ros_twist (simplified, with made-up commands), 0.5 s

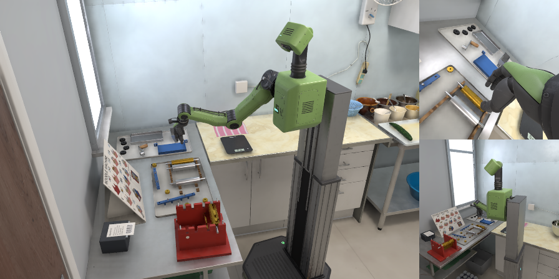R 505 -433 1024, -3 14 -99, 9 -99 -14, 39, tips 15 20 124, 24 74 126, 6 74 126, -10 40 66. Base. Camera 844 1239 1973, -26 -83 -49, -95 31 -3

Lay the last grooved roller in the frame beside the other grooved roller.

twist: {linear: {x: 0.002, y: 0.002, z: -0.001}, angular: {x: 0.00, y: 0.00, z: 0.02}}
gripper: {position: 0.039}
thumb: {thumb_x: 0.000, thumb_y: 0.000, thumb_z: 0.000}
index: {index_x: 0.000, index_y: 0.000, index_z: 0.000}
middle: {middle_x: 0.000, middle_y: 0.000, middle_z: 0.000}
ring: {ring_x: 0.000, ring_y: 0.000, ring_z: 0.000}
cmd_vel: {linear: {x: 0.004, y: 0.000}, angular: {z: -0.041}}
